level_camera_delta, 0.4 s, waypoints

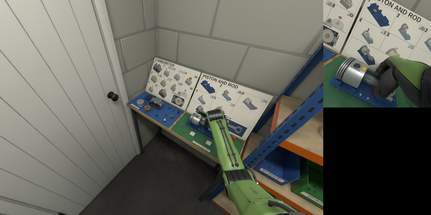R 288 651 525, -12 99 9, 64 1 77, 34, tips 15 22 124, 23 71 125, 7 71 125, -10 40 61. Base. Camera 703, 0 69 72, 100 0 0

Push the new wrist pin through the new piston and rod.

R510431481500503495502t500499500i500501500m500501500r500501505 B500500500
